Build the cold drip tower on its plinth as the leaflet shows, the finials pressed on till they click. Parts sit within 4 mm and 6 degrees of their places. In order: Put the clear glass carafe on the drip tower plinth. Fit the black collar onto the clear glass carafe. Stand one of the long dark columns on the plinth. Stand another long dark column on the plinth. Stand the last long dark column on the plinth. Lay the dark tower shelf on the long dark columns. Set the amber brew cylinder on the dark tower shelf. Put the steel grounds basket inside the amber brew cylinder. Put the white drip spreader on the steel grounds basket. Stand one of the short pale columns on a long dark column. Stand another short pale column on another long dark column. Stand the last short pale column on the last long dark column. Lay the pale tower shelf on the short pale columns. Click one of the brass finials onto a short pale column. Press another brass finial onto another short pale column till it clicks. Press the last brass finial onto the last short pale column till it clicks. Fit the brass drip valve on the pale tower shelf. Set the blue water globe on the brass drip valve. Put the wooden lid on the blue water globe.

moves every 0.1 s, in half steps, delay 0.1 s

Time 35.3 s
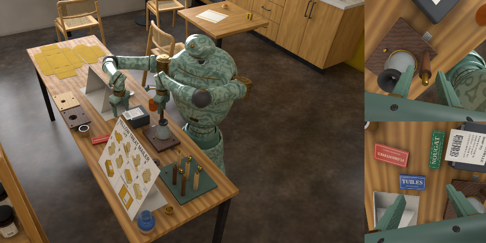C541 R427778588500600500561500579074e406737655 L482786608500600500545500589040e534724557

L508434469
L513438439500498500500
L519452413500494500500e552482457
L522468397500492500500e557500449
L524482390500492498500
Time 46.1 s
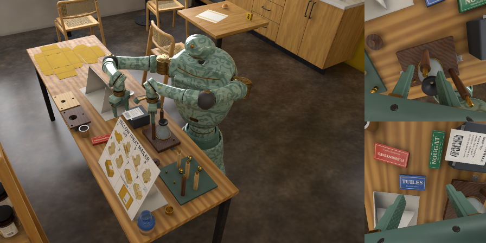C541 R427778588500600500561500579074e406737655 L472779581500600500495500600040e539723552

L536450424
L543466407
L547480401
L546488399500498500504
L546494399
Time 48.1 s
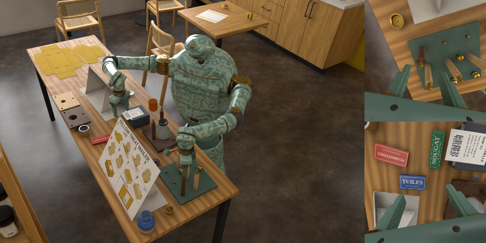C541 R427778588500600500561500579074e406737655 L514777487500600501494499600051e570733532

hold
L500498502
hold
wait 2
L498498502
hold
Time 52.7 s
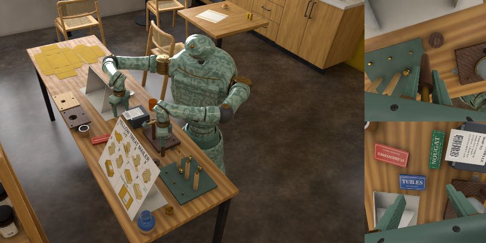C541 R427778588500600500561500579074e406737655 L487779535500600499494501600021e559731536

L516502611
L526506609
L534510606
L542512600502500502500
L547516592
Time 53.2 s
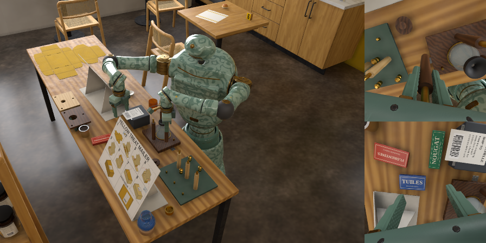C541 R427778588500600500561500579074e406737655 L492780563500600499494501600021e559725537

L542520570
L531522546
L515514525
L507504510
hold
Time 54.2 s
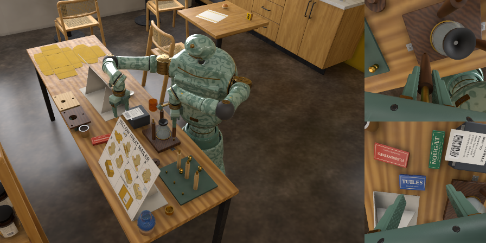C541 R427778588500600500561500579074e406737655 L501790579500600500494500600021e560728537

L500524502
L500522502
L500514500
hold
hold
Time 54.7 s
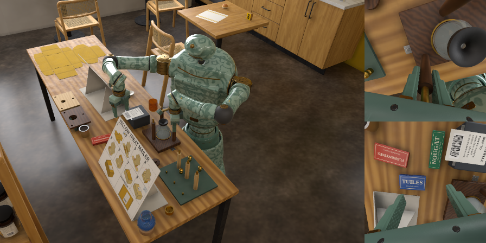C541 R427778588500600500561500579074e406737655 L501796579500600500494500600021e559732536

L502500502500500500519
hold
hold
hold
hold
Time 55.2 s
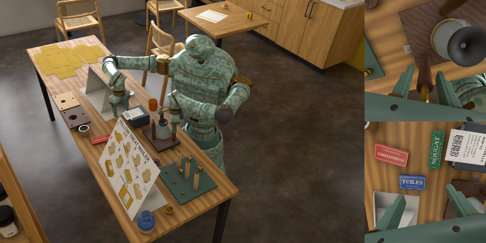C541 R427778588500600500561500579074e406737655 L501797579500600500494500600040e559732536

hold
hold
hold
hold
hold
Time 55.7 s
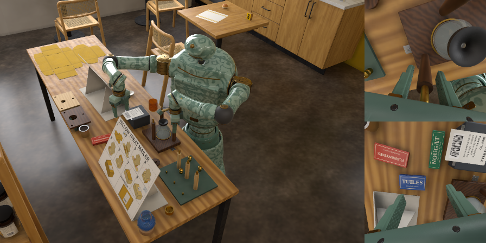C541 R427778588500600500561500579074e406737655 L501797579500600500494500600040e559732536

hold
L500498500
R502488502e502490502 L500488500e500478506
R502474502498500500500e504480504 L500476502e503452512
R502460502e506468504 L502462504498500500500e505432518
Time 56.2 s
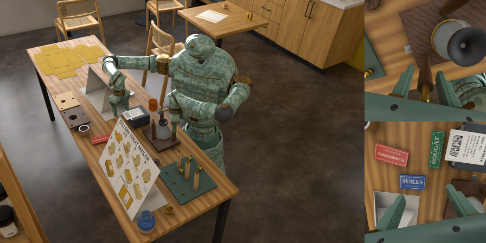C541 R427776588500600500561500579074e406737655 L501795579500600500494500600040e559731536

R502450504e508464502 L502450502e507428520
R500444502e508458502 L502444500e511426519
R502454500e508460502 L500452500e509440518
R502456500e508458502 L502458502e509446516
R500460500e508460504 L500460500e507450516
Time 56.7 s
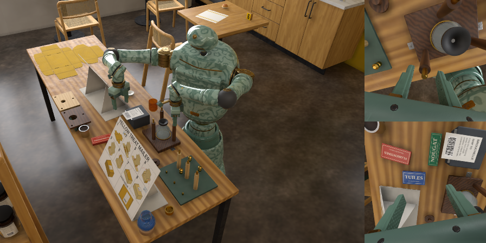C541 R428764588500600499561501579074e408727655 L501783579500600499494501600040e561713541

R500456502e508458504 L500456500e509448516
R500454500e508456504 L502456500e507448516
R502456500e508456502 L502456500e507450514
R502462500e506460504 L500462500e507456512
R500466500e506466502 L500466500e505462512
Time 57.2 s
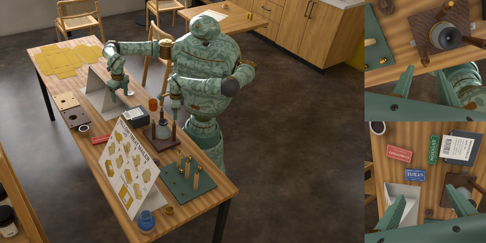C541 R428753588500600499561501579074e410716656 L502771579500600499494501600040e563700545

R500464500e506466502 L500466500e505462512
R500462500e506464502 L500462500e505458512
R500466500e506466502 L502466502e505462510
R500466500e506464502 L502464502e505462510
R500468500e506466502 L500468500e505462510
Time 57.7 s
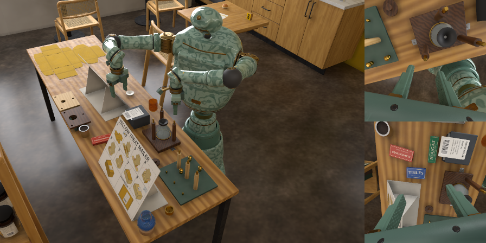C541 R427744588500600500561501579074e411706656 L502763579500600499494501600040e564689548

R502478500e506472502 L500478500502500500500e500470508
Le502484504
R500500500
L500502500
hold
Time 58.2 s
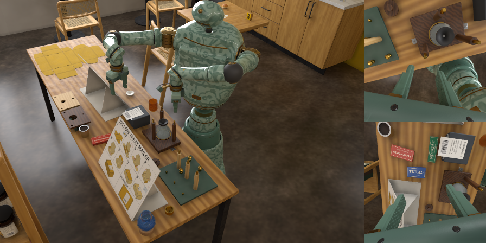C541 R427741588500600500561500579074e413701656 L501759579500600500494500600040e564684550

R502496502500500500500
R502496502
B498497503
B494493507
B489488511
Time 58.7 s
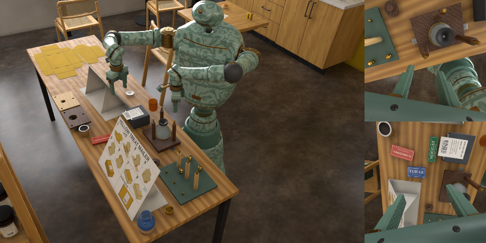C541 R428740587500600500561500580074e412701656 L501759579500600500493500600040e564683550

B485484515
B482480520
B479476524
B476472527
B473468530
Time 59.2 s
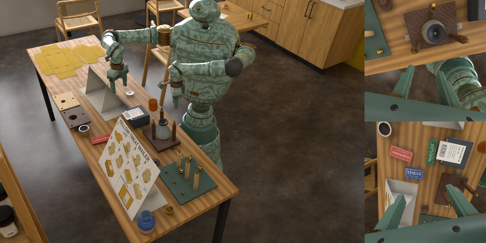C541 R427740592500600500555500583074e408701659 L502759588500600500487500599040e566683562

B471466533
B469464534
B468463535
B468463536
B468463536
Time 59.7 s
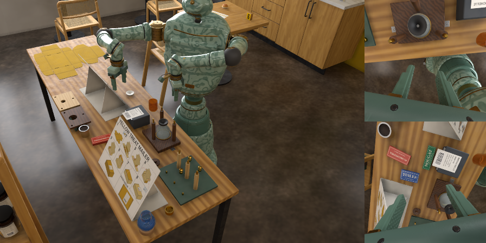C541 R426740600500600500545500589074e399701664 L500759605500600500475500597040e568683586

B468463535
B469464534
B471466532
B474469530
B476472527
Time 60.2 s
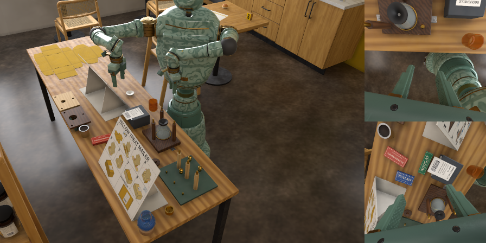C541 R424740607500600500533500594074e389701667 L497759622500600500463500593040e566683612

B479476523
B482480519
B486484515
B490489511
B494494507
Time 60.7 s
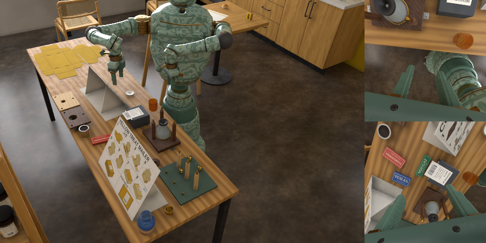C541 R422740612500600499526501596074e383701669 L494759632500600500456500590040e564683628

hold
hold
hold
hold
hold
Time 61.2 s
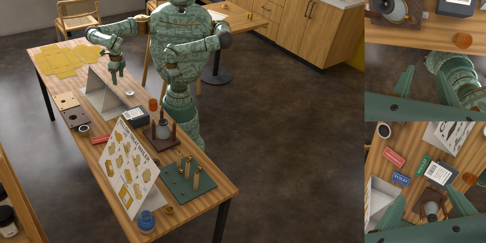C541 R423740612500600500525500597074e382701669 L494759632500600500456500590040e563683630

hold
hold
R484486495 L508476500
R463478488500504500500 L522452497
R437498483500510500500 L546438493500498500500
R419530480500514500500 L569440488500498500503
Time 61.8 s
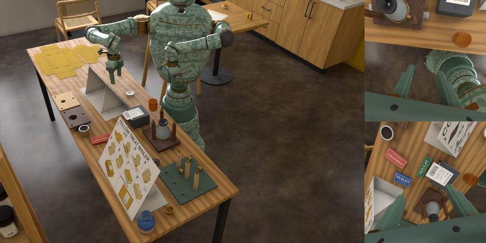C541 R419738610500600500526500596074e382700670 L496754632500600500456500590040e566680631

R409554485500520500500 L587446485502498500500
R411564491500526500500 L595454483502496498503
R416572501500528500500 L601464484
R418576507500528500500 L603470484500496498503
R420578510500528502500 L605476484500496498500
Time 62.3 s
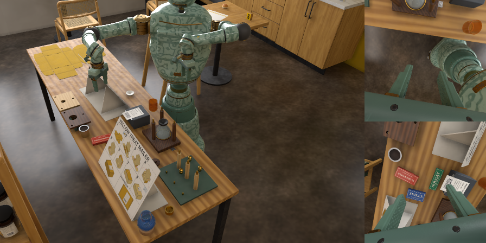C541 R397751607501600500544499590074e378705676 L517741628499600500453500588046e588673637

R425578514498528502500 L605480482500496498500
R427580520498528502500 L607488482502496498500
R429582526500530500500 L607492482502496498500
R433584528500528500500 L605498484500496498500
R436586530498528500500 L599506484
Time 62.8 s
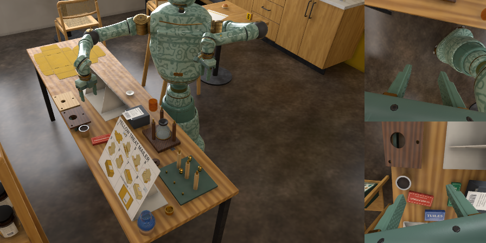C541 R377772612500600501566499576074e375713683 L544737623499600500450500587049e612676648

R440586533498528500500 L579516488
R444586537500526500500 L554522491
R448588537500522502500 L526516497
R456586535500516502500
R471574528498510500500
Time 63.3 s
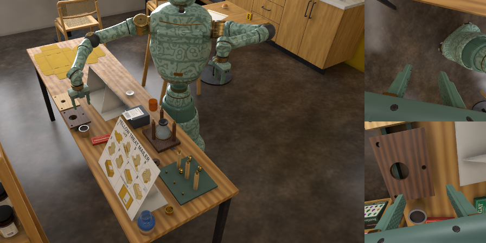C541 R362795621500600500581500558074e374720688 L561740620500600500449500586049e624682657

R485556517
R494530508
R498508502500500502500 L502500500
hold
hold
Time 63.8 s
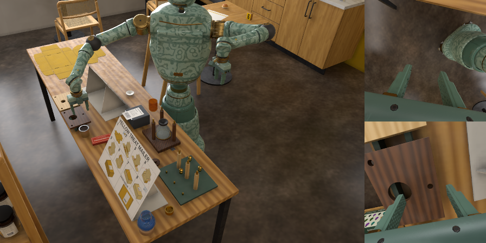C541 R357808625500600500584500554074e375725689 L562740620500600500449500586049e624682657

R500518502
R498534502500498500500
R498542502
R498534502
R500522502
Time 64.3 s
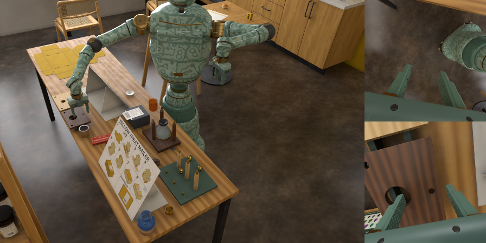C541 R357813625500600500583500555074e377728687 L562740620500600500449500586049e624682657

hold
hold
R500498500500500500477
hold
hold
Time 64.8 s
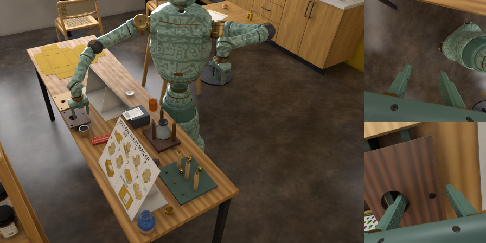C541 R357816625500600500583500555060e378729686 L562740620500600500449500586049e624682657

hold
hold
R500498502500500500493
R500498502500500500504
hold
R500498500
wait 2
R504472498
R510446493500496500500
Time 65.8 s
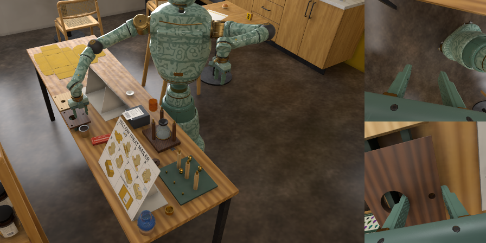C541 R357816625500600500583500555057e378729686 L562740620500600500449500586049e624682657

R527424482500486500500
R548420471500476500500
R566424460500460500500
R574434458500448500500
R578444458500438498500
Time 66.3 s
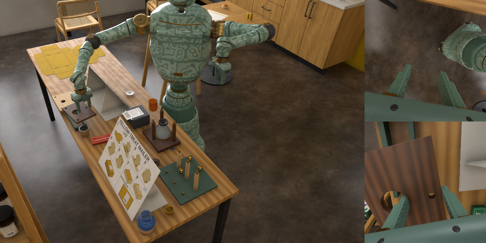C541 R368797618500600500569500572057e375722687 L562740620500600500449500586049e624682657

R576452462500434500500
R576458464500432500500
R576462466500434500500
R576464468500434500500e516484461
R578466468498432500500e518482461
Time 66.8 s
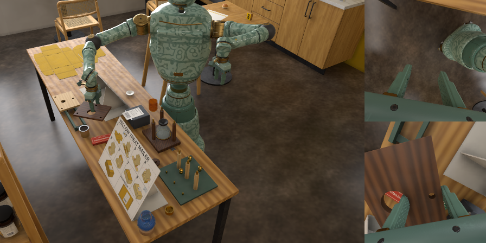C541 R388786608500600501517499599057e378719679 L562740620500600500449500586049e624682657

R578468470498432500500
R581470471500434500500
R581472471500434500500
R583472471498434498500
R583474475498432498500
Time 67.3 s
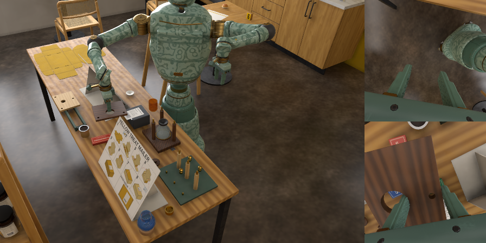C541 R409779600500600500457500590057e384715668 L562740620500600500449500586049e624682657

R583474477500432500500
R585476479500434500500
R587478479498434500500
R585480481498434500500
R585480483500434500500
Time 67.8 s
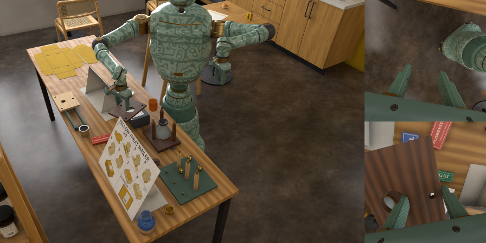C541 R431773594500600500413500549057e393712657 L562740620500600500449500586049e624682657

R587482485500432498500
R589484485498432498500
R589488487498434500500
R592488489500434500500
R598490491500436500500
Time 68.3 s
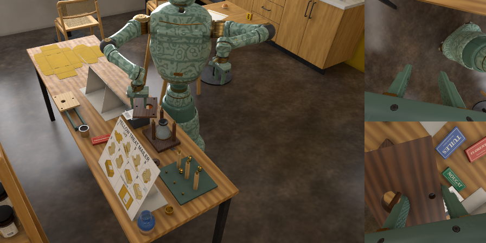C541 R454770590500600500401500490057e407708646 L562740620500600500449500586049e624682657

R604494492500440498500
R606502496498452498500
R600512500500466498500
R576522502500480500500
R548528503498490500500
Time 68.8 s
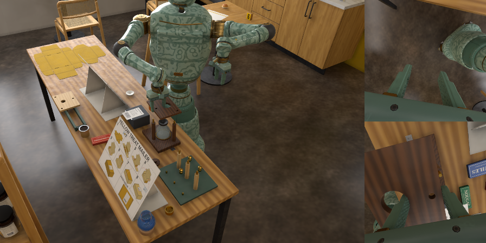C541 R480771588500600501414500448057e426707638 L562740620500600500449500586049e624682657

R522520503
hold
hold
hold
R485498491502500500500
R469502482
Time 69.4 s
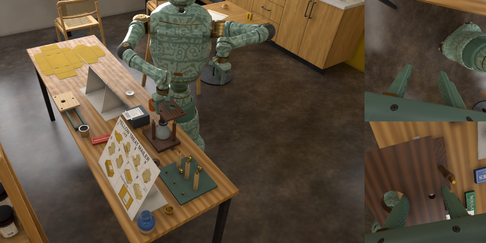C541 R484774589500600499416500446057e431709637 L562740620500600500449500586049e624682657

R459504476
R459510476
R467512482
R477516487
R488516493
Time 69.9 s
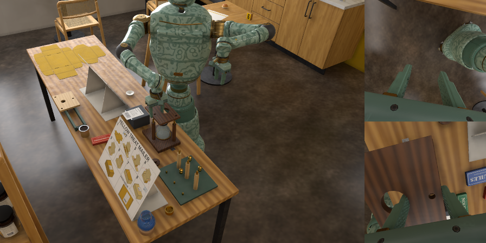C541 R475777583500600500416500446057e430710638 L562740620500600500449500586049e624682657

R496516498
R500518502
R502522502
R500524502
R500522502
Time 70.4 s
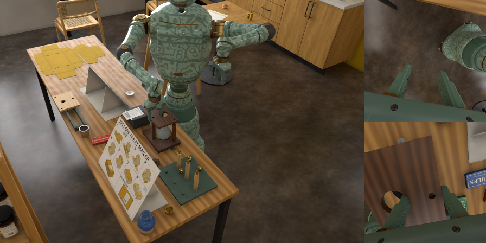C541 R474782582500600500416500446057e430713638 L562740620500600500449500586049e624682657

R500522502
R500520500
R500512500
R500504502
hold
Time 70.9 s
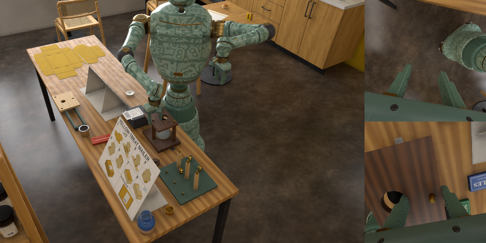C541 R474787582500600500416500446057e431716638 L562740620500600500449500586049e624682657

hold
R500502500500500498515
hold
R500502502500500500500
hold
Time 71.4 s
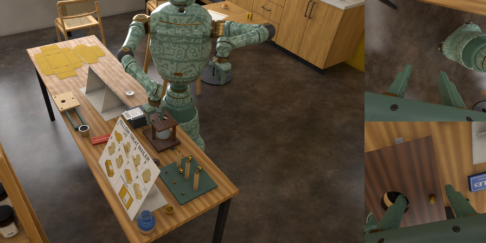C541 R474788582500600500416500446072e431716638 L562740620500600500449500586049e624682657

hold
hold
R500472502
R498446506
R495424526502500500500
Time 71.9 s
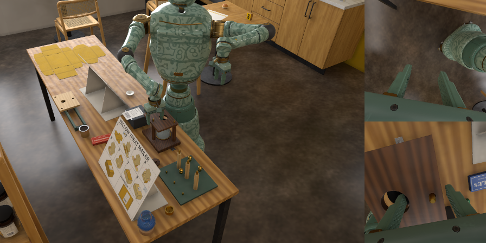C541 R474786582500600500416500446072e431715638 L562740620500600500449500586049e624682657

R493422554
R491442583
R488470603500500500505e421490528
R486496613
R484512615502498500510
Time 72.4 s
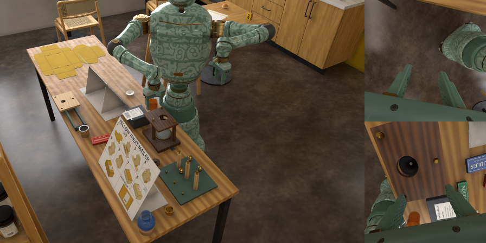C541 R472771598500600500416500446072e416707642 L562740620500600500449500586049e624682657

R486522613
R486532611502500500512
R488540611
R488546609
R488552603502498500500
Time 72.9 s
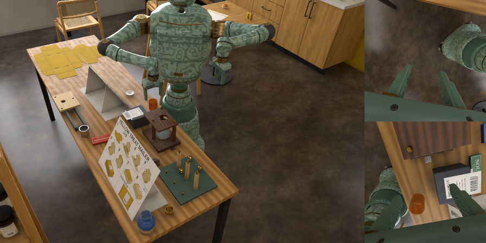C541 R469777626500600500416500446086e401711650 L562740620500600500449500586049e624682657

R487558599
R489566591
R490572579
R495566556
R496552532
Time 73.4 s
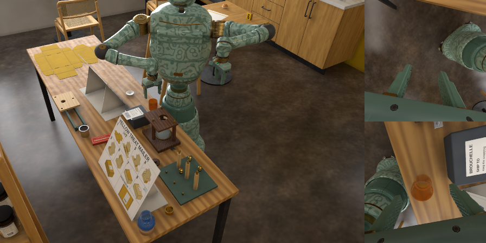C541 R466793650501600500417501445086e396722657 L562740620500600500449500586049e624682657

R499530514
hold
hold
hold
R502524502
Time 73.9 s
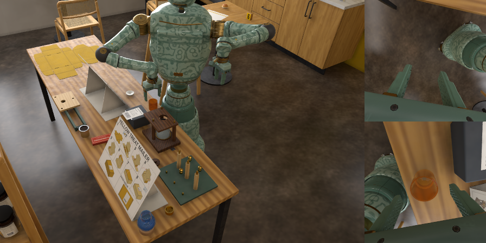C541 R466800655501600500417501445086e395727659 L562740620500600500449500586049e624682657

R502550506
R502560506
R500552502
R500532502
hold
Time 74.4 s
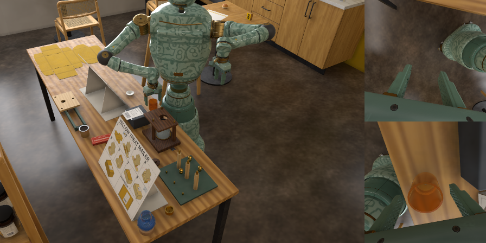C541 R466811655500600501417501445086e397733660 L562740620500600500449500586049e624682657

R500500500
R500498500500500500467
hold
hold
hold
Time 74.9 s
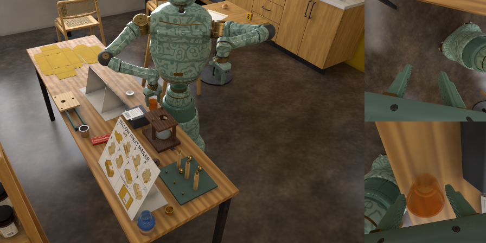C541 R466812656501600501417501445057e398734661 L562740620500600500449500586049e624682657

hold
R500500500500500500493
R500500500500500500504
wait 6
R500502500
hold
hold
R500478500
R500454500498500502500
R500442500
R500448502
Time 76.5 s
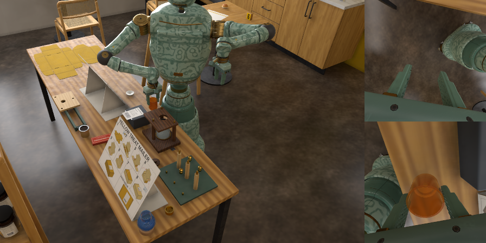C541 R466808655500600500417500445057e397731660 L562740620500600500449500586049e624682657

R500468502
hold
hold
hold
B502501501
